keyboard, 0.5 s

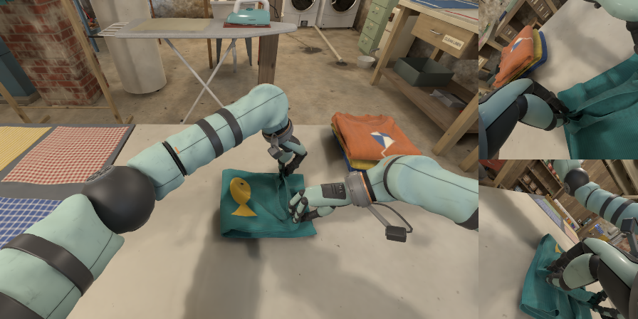R 122 408 249, -34 94 5, -93 -34 13, 0, tips 13 31 105, 20 43 106, 6 43 106. L 115 407 378, -17 98 -5, -94 -18 -30, 0, tips 11 -32 105, 18 -43 105, 3 -42 104. Base. Head 0 29. Camera 452, 0 70 72, 100 0 0

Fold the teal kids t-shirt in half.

R> d3 f11 s1 L> d4 f11
